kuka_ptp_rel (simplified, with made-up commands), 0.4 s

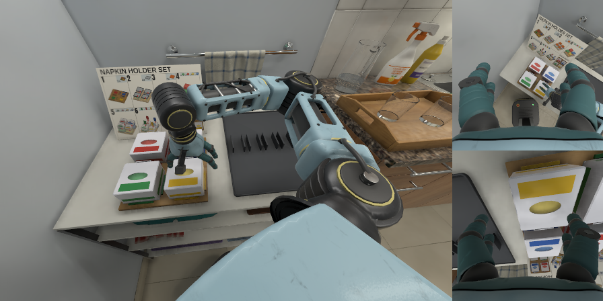R joints 92 51 -82 128 87 -101 28, 395 -165 130, 16 -11 -98, 67 74 3, 112, tips 18 -68 130, 19 68 129, -19 69 129, -19 -68 130. L joints 164 -5 -121 33 -41 100 -56, 445 31 610, 64 -7 -77, -4 -100 6, 112, tips 19 66 131, 19 -66 131, -19 -66 131, -19 66 131. Torso joints 607. Base. Head -41 49. Camera 112 -52 505, 49 -44 -75, -66 -75 0

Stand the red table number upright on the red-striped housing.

R: PTP_REL {A1 0.09, A2 22.73, A3 6.08, A4 7.20, A5 7.44, A6 -0.26, A7 -2.71}
R: GRIP(83.6)
R: SET_thumb({thumb_x 0.0, thumb_y 13.3, thumb_z 0.1})
R: SET_index({index_x 0.0, index_y -10.9, index_z -0.4})
R: SET_middle({middle_x 0.0, middle_y -12.1, middle_z 0.8})
R: SET_ring({ring_x 0.0, ring_y 11.2, ring_z -0.1})
L: PTP_REL {A1 -0.02, A2 0.15, A3 -0.02, A4 0.17, A5 -0.01, A6 -0.10, A7 -0.01}
